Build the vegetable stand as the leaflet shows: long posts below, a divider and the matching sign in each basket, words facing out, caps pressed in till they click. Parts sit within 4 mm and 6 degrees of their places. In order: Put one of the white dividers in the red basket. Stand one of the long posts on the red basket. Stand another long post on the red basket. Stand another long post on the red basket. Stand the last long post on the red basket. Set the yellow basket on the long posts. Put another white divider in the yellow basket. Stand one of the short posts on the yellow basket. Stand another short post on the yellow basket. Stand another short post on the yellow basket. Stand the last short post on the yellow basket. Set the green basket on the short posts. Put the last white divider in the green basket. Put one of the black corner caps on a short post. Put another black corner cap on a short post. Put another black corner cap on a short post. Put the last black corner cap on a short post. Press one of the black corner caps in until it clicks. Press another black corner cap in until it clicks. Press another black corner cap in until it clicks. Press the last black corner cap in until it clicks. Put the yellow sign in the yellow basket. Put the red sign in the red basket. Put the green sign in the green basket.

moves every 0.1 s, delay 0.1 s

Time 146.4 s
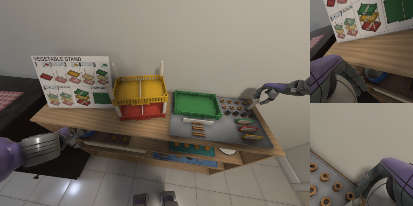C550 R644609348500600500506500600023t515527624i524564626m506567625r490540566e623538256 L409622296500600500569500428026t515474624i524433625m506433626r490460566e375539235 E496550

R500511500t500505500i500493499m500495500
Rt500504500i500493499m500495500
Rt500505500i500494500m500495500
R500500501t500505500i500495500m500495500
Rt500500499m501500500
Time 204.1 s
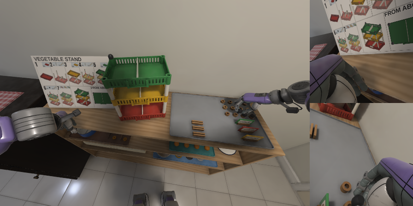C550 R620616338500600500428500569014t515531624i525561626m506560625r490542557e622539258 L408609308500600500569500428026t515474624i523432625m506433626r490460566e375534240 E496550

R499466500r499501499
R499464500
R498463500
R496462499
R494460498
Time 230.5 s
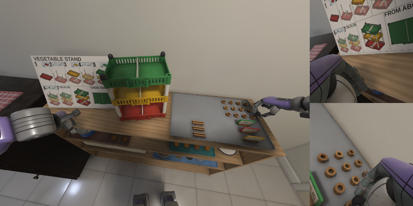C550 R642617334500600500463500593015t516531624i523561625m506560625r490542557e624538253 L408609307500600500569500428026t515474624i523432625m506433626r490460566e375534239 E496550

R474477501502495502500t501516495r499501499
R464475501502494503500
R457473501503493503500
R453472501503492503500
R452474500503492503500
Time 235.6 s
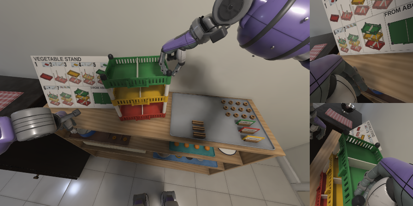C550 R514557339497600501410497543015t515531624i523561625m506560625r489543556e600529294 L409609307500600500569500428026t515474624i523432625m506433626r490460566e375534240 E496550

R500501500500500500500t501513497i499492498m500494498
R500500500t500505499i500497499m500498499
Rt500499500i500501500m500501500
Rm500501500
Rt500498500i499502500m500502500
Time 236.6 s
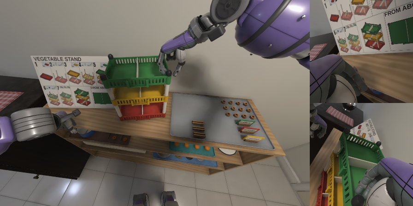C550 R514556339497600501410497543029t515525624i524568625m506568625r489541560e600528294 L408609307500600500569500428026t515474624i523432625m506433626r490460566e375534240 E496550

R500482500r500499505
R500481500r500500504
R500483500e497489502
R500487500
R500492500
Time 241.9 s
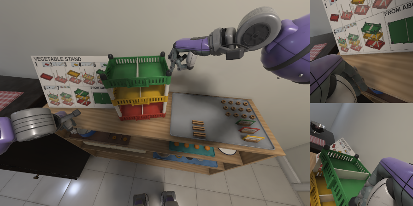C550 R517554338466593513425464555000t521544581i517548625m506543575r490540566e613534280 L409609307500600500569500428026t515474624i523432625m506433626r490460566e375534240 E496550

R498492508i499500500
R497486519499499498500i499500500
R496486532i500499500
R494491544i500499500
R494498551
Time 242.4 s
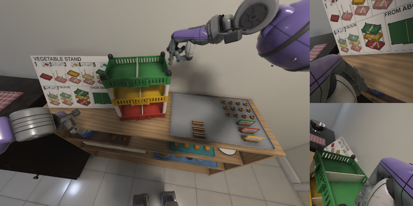C550 R515549347468594511423467555000t521544581i517548625m506543575r490540566e605533289 L408608307500600500569501428026t515474624i523432625m506433626r490460566e375534239 E496550

R494500552500500499500e471498527
R495503548
R495504545
R497508534500501499500
R498510523
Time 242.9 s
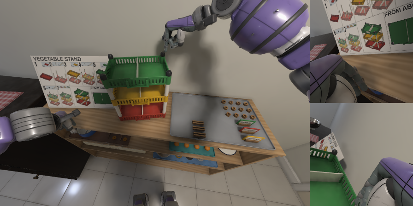C550 R512549372469594510423469555000t521544581i517547624m506543575r490540566e590533301 L409608307500600500569500428026t515474624i523432625m506433626r490460566e375534239 E496550

R499510512
hold
R500501501500500500500
hold
R500500500
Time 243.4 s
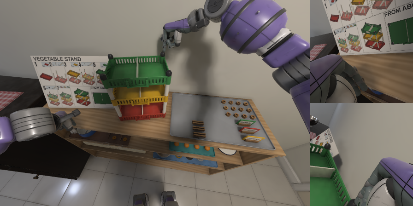C550 R512552377469595510423469556000t521544581i517547624m506543575r490540566e588534303 L409608307500600500569500428026t515474624i523432625m506433626r490460566e375534239 E496550

R501502499501500501500
R502505499501500502500
R501507498501501502500
R501508499
R501510499500500500500
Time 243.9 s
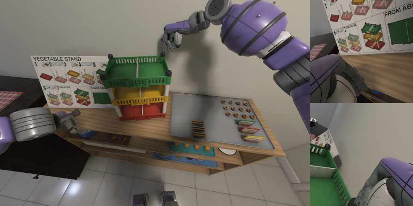C550 R512553376467594512424466556000t521544581i517547624m506543575r490540566e590536301 L408608307500600500569500428026t515474624i523432625m506433626r490460566e375534239 E496550

R500513500
R500516500
R501518500i500501500
R500519500
Ri500499500
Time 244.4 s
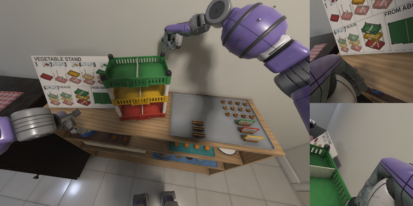C550 R513554377465593513425464555000t521544581i517548625m506543575r490540566e590537301 L408609307500600500569500428026t515474624i523432625m506433626r490460566e375534240 E496550

hold
hold
R500518501i500499500
R500501502499500500500
R499499502498500498500i500497499
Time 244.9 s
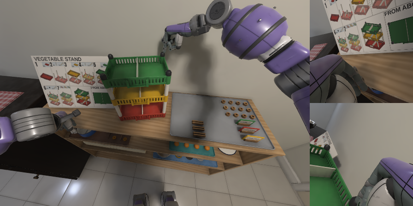C550 R513553376465593513425464555000t521544581i517550625m506543575r490540566e591537301 L408609307500600500569500428026t515474624i523432625m506433626r490460566e375534240 E496550

R496498501
R486493498499500498500i500498499
R474487497
R460488497i500501500
R452495497499500499500i500501500e473490514
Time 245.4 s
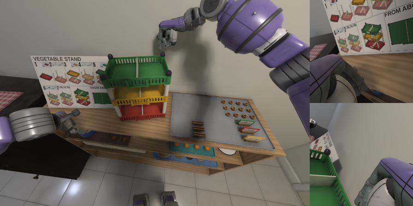C550 R500549375467594511424467556000t521544581i517547624m506543575r490540566e584534305 L408608307500600500569501428026t515474624i523432625m506433626r490460566e375534239 E496550

R448499496i500501501e470491514
R449500496e468493512
R448501495e465494511
R449501496500500500500
R449504496
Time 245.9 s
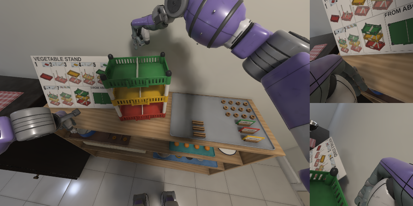C550 R475549373468594510423468556000t521544581i517548625m506543575r490540566e566530312 L408609307500600500569500428026t515474624i523432625m506433626r490460566e375534240 E496550

R450503496500500499500
R454503496
R461505496500500500500
R472508497
R483510499500500500500e486501500
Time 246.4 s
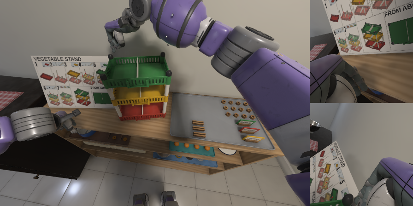C550 R453552371469595510423469556000t521544581i517548625m506543575r490540566e548530314 L409609307500600500569500428026t515474624i523432625m506433626r490460566e375534240 E496550

R493507500e495499500
hold
hold
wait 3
R501503500
R501506498501500501500
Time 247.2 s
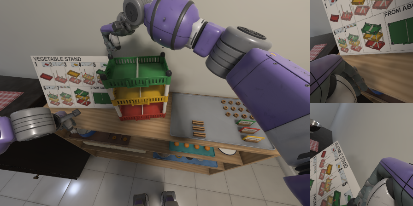C550 R451553371469595510423469556000t521544581i517548624m506543575r490540566e547529314 L408609307500600500569500428026t515474624i523432625m506433626r490460566e375534240 E496550

R501508498i499500500
R501511499
R500514499
R500516500500500499500i500497499
R500518500
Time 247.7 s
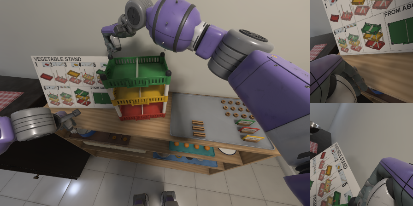C550 R452554371467594512424466555000t521544581i517550625m506543575r490540566e549531314 L408609308500600500569500428026t515474624i523432625m506433626r490460566e374534240 E496550

R500519500i500496499
R499520501
R499519501i501495498
R499519501i501494498
hold
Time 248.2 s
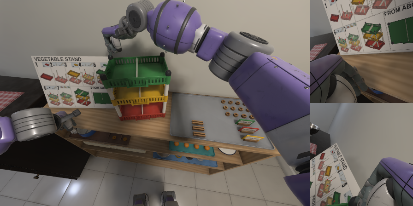C550 R452554371465593513424464555000t521544581i517549625m506543575r490540566e549531314 L408609307500600500569500428026t515474624i523432625m506433626r490460566e374534240 E496550

hold
R499512500i501495498
R499504501
R499494501i501494498
R499485500
R499480499
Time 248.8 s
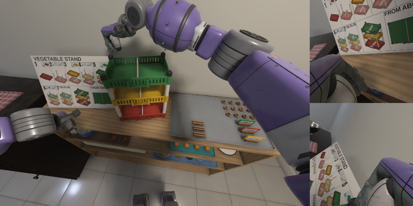C550 R452552370468594511423467555000t521544580i518545623m506543575r490540566e548529313 L409609307500600500569500428026t515474624i523432625m506433626r490460566e375534239 E496550

R500484499i500501500
R500493500
hold
Ri500502501
R500500500
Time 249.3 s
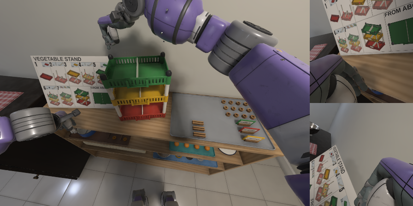C550 R452547370468594512423467555000t521544580i518545623m506543575r490540566e547527313 L409608307500600500569500428026t515474624i523432625m506433626r490460566e375534239 E496550

B499500500
Ri499502501 B491502500
B478506501
B462510502
R498498494 B451512502
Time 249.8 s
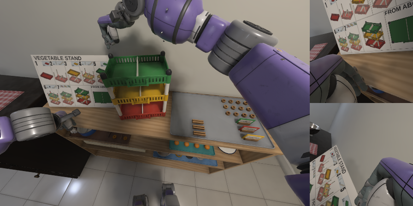C550 R452547370468594511423467555000t521544581i517547624m506543575r490540566e546527309 L408609307500600500569500428026t515474624i523432625m506433626r490460566e374534235 E496550

B446513502
B446513502
B453512502
B466509502
B483504501
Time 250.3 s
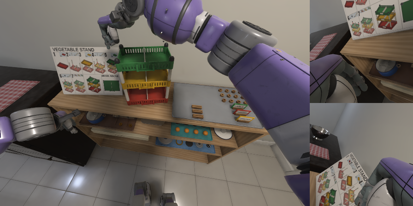C550 R452546371468594512423467555000t521544581i517547624m506543575r490540566e547527313 L409608308500600501569501428026t515474624i523432625m506433626r490460566e374534239 E496550

hold
hold
hold
hold
hold
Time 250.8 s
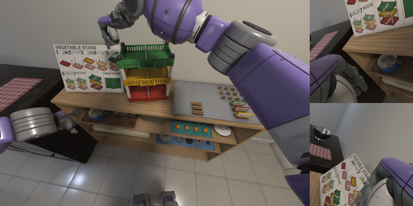C550 R452547371468594511423467555000t521544581i517547624m506543575r490540566e547527313 L408609307500600500569500428026t515474624i523432625m506433626r490460566e375534239 E496550

hold
hold
hold
hold
hold
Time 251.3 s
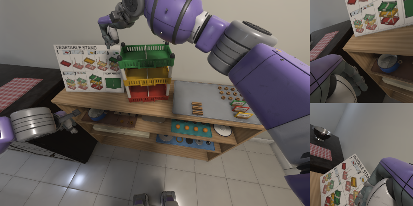C550 R452547371468594512423467555000t521544581i517547624m506543575r490540566e547527313 L408609307500600500569500428026t515474624i523432625m506433626r490460566e375534239 E496550

E492491
E475472
E459454
E457451
E470465
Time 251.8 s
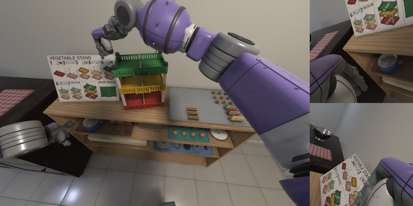C543 R437549363467594508418467547000t521544581i517547624m506543575r490540566e538529317 L401611296500600500576500436026t515474624i523432625m506433626r490460566e375536225 E490543

R500500500
hold
hold
hold
hold
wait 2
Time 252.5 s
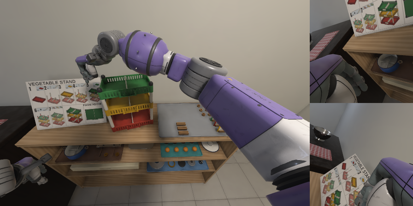C538 R427550357466594506415467540000t521544581i517547624m506543575r490540566e532531318 L397612287500600500581500442026t515474624i523432625m506433626r490460566e376538214 E485538

Re496513499
Re491524498
Re489528497
Re487526496
Re486524494
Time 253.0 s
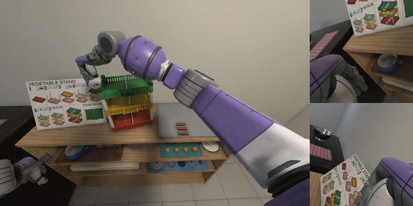C538 R427550357466594505415467540000t521544581i517547624m506543575r490540566e527541317 L397612287500600500581500442026t515474624i523432625m506433626r490460566e376538214 E485538

Re484522492
Re482522490
Re480520489
Re479518488
Re478515487
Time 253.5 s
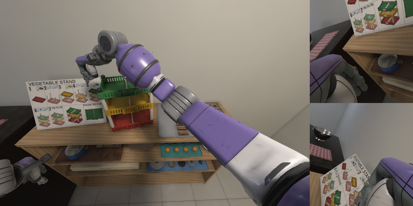C538 R427550357466594505415467540000t521544581i517547624m506543575r490540566e518552312 L397612287500600500581500442026t515474624i523432625m506433626r490460566e376538214 E485538

Re480512488
hold
hold
hold
hold
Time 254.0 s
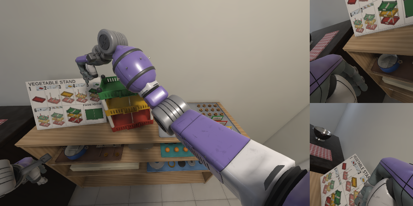C538 R427550357466594506415467540000t521544581i517547624m506543575r490540566e512555309 L397612287500600500581500442026t515474624i523432625m506433626r490460566e376538214 E485538

hold
R508501499
R516502498e518508506
R523505498500501500500e528510508
R525508498e529511507
R519510498e524510505
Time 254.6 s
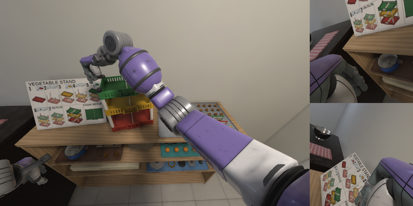C538 R436552356466594507415467541000t521544581i517547624m506543575r490540566e522559312 L396612287500600500581500442026t515474624i523432625m506433626r490460566e376538214 E485538

R509512498e516508503
R503507499
hold
hold
hold
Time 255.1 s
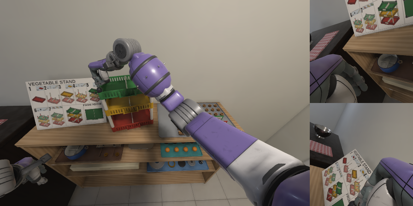C538 R438555356467594506415467541000t521544581i517547624m506543575r490540566e526561312 L397612287500600500581500442026t515474624i523432625m506433626r490460566e376538214 E485538

R500501500
R501503500
R502506500500501501500
R502507500
R501507500
R501508500
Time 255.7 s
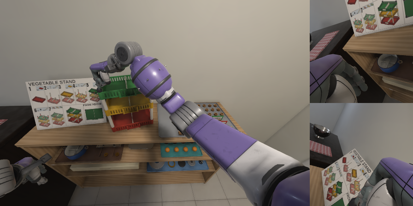C538 R439557356465593507416466542000t521544581i517548624m506543575r490540566e527563312 L397612287500600500581500442026t515474624i523432625m506433626r490460566e376538214 E485538

R501511500
R500514501i500501500
R500516501
Ri500502501
Ri500499500
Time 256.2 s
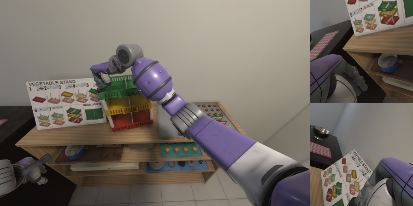C538 R439558356464593507416464541000t521544581i517549625m506543575r490540566e528565312 L396612287500600500581500442026t515474624i523432625m506433626r490460566e375538215 E485538

Ri500499500
R499515502i500499500
R499501502500500499500i500498499
R499501502499500498500e502492504
R498500502499500498500i500498499e506488506
R500492501499500498500e507482508
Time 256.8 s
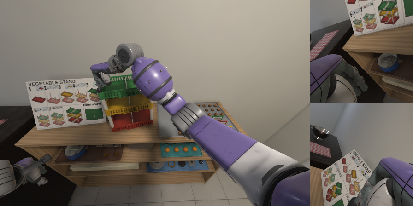C538 R439557356465593507416465541000t521544580i517547624m506543575r490540566e530562313 L397612287500600500581500442026t515474624i523432625m506433626r490460566e376538214 E485538

R500484500e506479508
R500481500e503482506
R500485500
hold
R499497500
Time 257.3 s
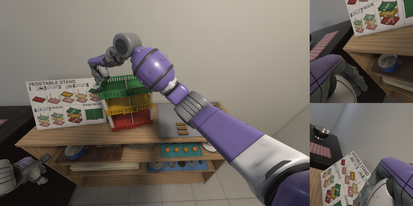C538 R439550356466594506415467542000t521544580i518546624m506543575r490540566e531555315 L397612287500600500581500442026t515474624i523432625m506433626r490460566e376538214 E485538

hold
hold
B500500499
B503500491
B507499476
B511499459
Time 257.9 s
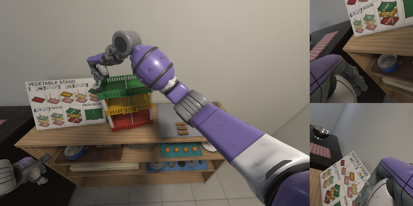C538 R439550356466594506415467542000t521544580i518546624m506543575r490540566e532555316 L397612287500600501581501442026t515474624i523432625m506433626r490460566e375538217 E485538

B515498445
B518498435
B520497431
B519497434
B517497439
